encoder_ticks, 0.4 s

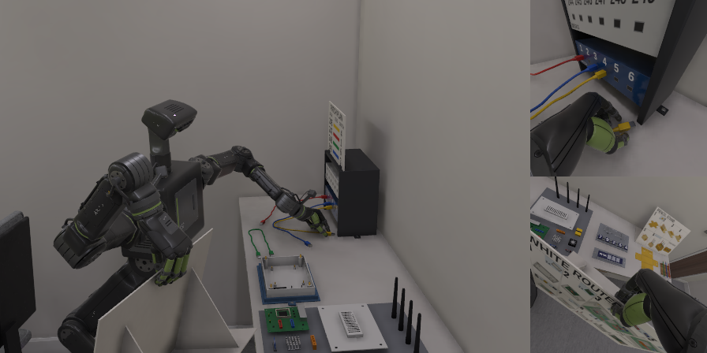R joints 159 77 -114 66 90 -115 -13, 320 -591 374, -27 1 -96, 96 0 -27, 0, tips 14 36 124, 19 49 125, 4 49 123, -12 47 121, -28 48 109. L joints 58 83 -84 115 20 -71 155, 461 483 14, 61 -5 -79, -7 -100 0, 13, tips 16 -27 124, 15 -68 126, 6 -44 74, -10 -40 66, -21 -39 60. Torso joints 347. Base. Camera 789 -1472 905, -27 91 -32, 96 28 -2
3853,2923,754,2795,3070,742,1898,0,14,36,124,19,49,125,4,49,123,-12,47,121,-28,48,109,2705,2988,1087,3361,2273,1245,3812,13,16,-27,124,15,-68,126,6,-44,74,-10,-40,66,-21,-39,60,347,0,0,2048

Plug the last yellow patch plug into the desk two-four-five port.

3853,2922,754,2794,3071,741,1898,0,14,59,114,20,32,117,4,46,122,-12,45,120,-28,48,109,2705,2988,1086,3361,2272,1246,3813,3,15,-34,124,15,-59,126,6,-44,74,-10,-41,65,-22,-39,59,347,0,0,2048
